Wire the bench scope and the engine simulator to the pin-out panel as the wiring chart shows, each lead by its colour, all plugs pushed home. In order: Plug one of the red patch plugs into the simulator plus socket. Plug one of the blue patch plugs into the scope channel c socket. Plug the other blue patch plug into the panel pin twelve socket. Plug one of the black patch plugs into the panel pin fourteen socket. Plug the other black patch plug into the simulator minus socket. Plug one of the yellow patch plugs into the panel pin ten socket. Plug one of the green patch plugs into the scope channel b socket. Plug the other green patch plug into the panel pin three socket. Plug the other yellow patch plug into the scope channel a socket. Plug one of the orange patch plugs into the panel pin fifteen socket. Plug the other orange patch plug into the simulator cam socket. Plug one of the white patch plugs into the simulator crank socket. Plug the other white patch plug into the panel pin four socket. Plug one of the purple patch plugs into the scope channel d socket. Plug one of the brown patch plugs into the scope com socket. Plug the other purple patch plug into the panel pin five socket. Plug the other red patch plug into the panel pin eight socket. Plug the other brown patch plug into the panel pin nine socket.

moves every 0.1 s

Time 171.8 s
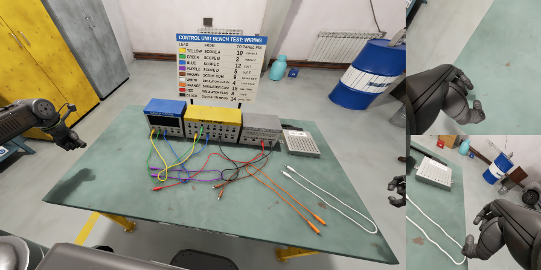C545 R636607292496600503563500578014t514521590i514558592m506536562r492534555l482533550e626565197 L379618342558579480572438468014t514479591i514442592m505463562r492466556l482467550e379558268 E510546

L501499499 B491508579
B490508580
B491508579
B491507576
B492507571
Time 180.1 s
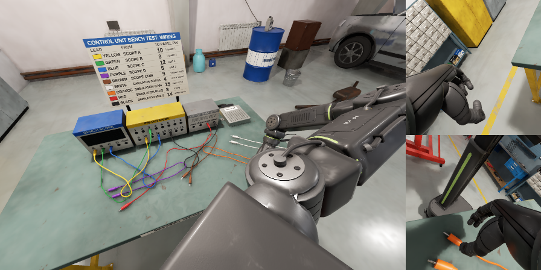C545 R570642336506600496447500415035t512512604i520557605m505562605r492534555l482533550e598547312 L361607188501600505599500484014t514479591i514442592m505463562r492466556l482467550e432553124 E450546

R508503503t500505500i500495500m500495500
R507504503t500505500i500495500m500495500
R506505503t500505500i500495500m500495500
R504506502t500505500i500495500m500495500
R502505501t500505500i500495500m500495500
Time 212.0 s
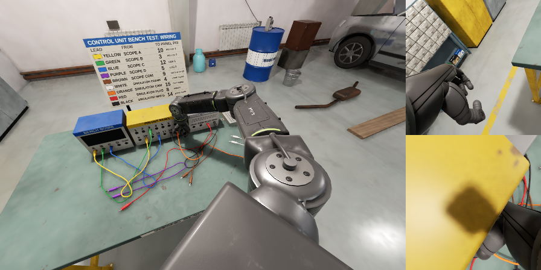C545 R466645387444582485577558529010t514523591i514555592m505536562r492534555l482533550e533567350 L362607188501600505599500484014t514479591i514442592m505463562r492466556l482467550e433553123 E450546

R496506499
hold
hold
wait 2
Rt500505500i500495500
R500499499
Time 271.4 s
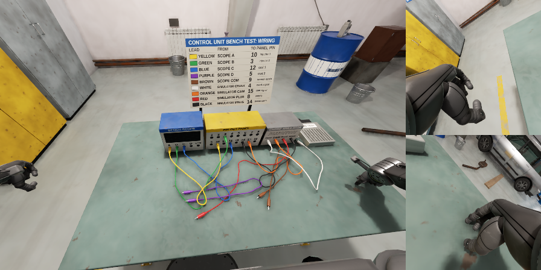C546 R673650324499600503593500536031t509517603i524561608m503561607r492534555l482534548e629562257 L373607300504600503558500419014t514479591i514442591m505464562r491466556l482467550e379532210 E495546

Rt501493500i498508499m500509499r500500502l500500501
Ri498502499m501502499
Rt501500501i498501499
Rt501501501i498499499
Rt501501501m501499500
Rt501501500
Rt501501500i500499499
Rt502501500i499499499m500499499
hold
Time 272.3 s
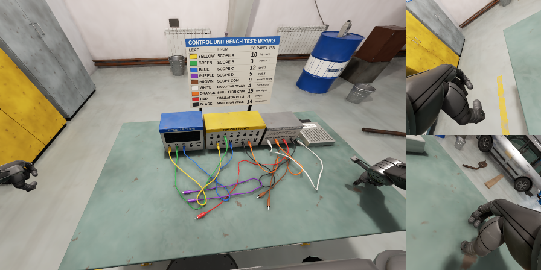C546 R673650324499600503593500536037t512515604i520563605m505564605r492534556l482534549e629562257 L373607300504600503558500419014t514479591i514442591m505464562r491466556l482467550e379532210 E495546

R501499500
R504497501
R506493501
R504488501
R501480500
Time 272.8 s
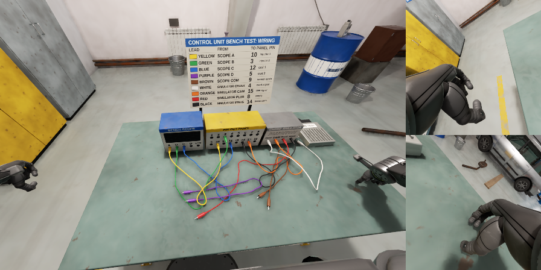C546 R675648325499600503593500536036t513515604i520564605m505563605r492534556l482534549e629562257 L373607300504600503558500419014t514479591i514442591m505464562r491466556l482467550e379532210 E495546

R500470499
R500470498
R500480499
hold
hold
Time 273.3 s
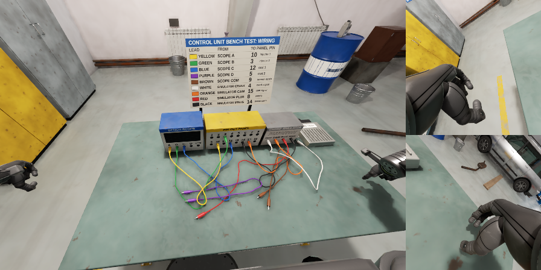C546 R675639325499600503593500536036t513515604i520564605m505563605r492534556l482534549e630559253 L373607300504600503558500419014t514479591i514442591m505464562r491466556l482467550e379532210 E495546

hold
hold
R500492498
R500484499
R499479499
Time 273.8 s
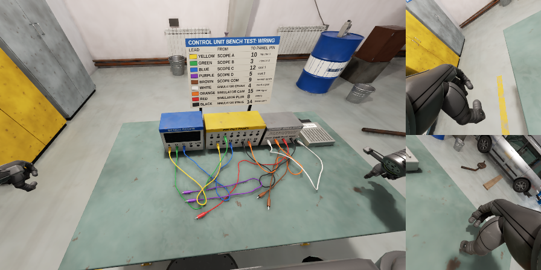C546 R675636325499600503593500536036t513515604i520564605m505563605r492534556l482534549e630558251 L373607300504600503558500419014t514479591i514442591m505464562r491466556l482467550e379532210 E495546

R499479499
R500486499
R500493499
hold
hold
B500501500
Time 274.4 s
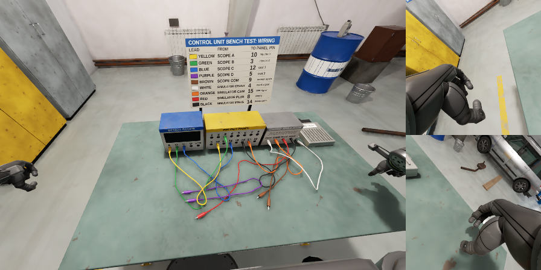C546 R675631325499600503593500536036t513515604i520564605m505563605r492534556l482534549e631557249 L373607300504600503558500419014t514479591i514442591m505464562r491466556l482467550e379532210 E495546

B499509501
B497522502
B496530503
B496528503
B498515502
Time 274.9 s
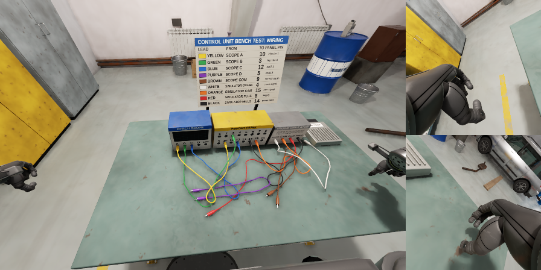C546 R675630325499600504593499536036t513515604i520564605m505563605r492534556l482534549e632557249 L372607299504600503558500419014t514479591i514442591m505464562r491466556l482467550e380532210 E495546

hold
hold
hold
hold
hold
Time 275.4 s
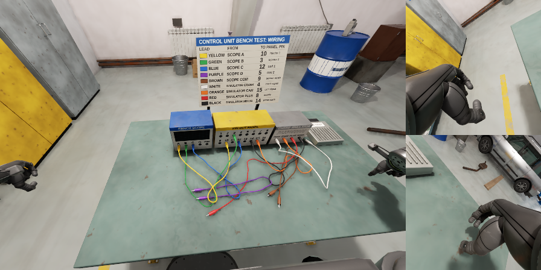C546 R674632325499600503593500536036t513515604i520564605m505563605r492534556l482534549e629557249 L372606299503600503558500419014t514479591i514442591m505464562r491466556l482467550e378532210 E495546

hold
hold
hold
hold
hold
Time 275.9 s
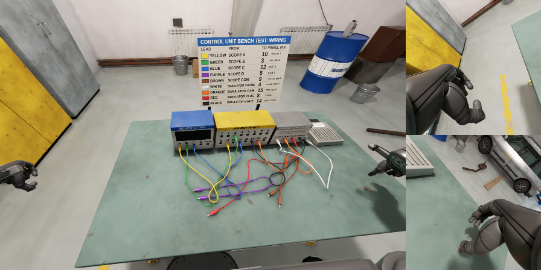C546 R675632325499600503593500536036t513515604i520564605m505563605r492534556l482534549e630557249 L372607300504600503558500419014t514479591i514442591m505464562r491466556l482467550e379532210 E495546

hold
R485499504500510500500t500501500i500498500m500498500l501499501
R470502509500521500500t500504500i500495500m500496500
R453508516500532500500m500496500
R444515520500537500500t500504500i500495500m500496500
